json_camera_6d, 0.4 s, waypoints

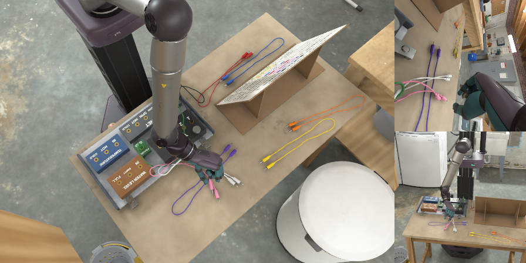R 46 152 1105, 14 84 53, 98 -18 2, 11, tips 15 29 124, 15 65 126, 6 43 74, -10 40 66, -22 39 60. Base. Camera 1149, -5 -38 -92
{"arm": {"position": [0.046, 0.152, 1.105], "rotation": [-0.113, -0.514, 0.851, 0.983, -0.180, 0.021], "gripper": 0.011, "thumb": [0.015, 0.029, 0.124], "index": [0.015, 0.065, 0.126], "middle": [0.006, 0.043, 0.074], "ring": [-0.010, 0.040, 0.066], "little": [-0.022, 0.039, 0.060]}, "base": [0.000, 0.000, 0.000]}

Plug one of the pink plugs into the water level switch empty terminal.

{"arm": {"position": [0.034, 0.176, 1.164], "rotation": [-0.045, -0.522, 0.852, 0.986, -0.161, -0.046], "gripper": 0.012, "thumb": [0.015, 0.029, 0.124], "index": [0.015, 0.065, 0.126], "middle": [0.006, 0.043, 0.075], "ring": [-0.010, 0.040, 0.066], "little": [-0.021, 0.039, 0.059]}, "base": [0.000, 0.000, 0.000]}
